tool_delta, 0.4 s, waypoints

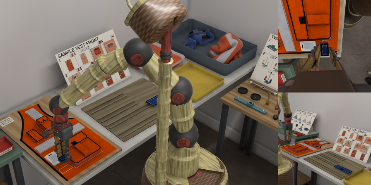R -322 1356 1419, -1 100 0, 71 1 -71, 31. Base. Camera 1450, 0 58 81, 100 -1 0

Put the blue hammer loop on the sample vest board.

R494500502500500501490 B500500500
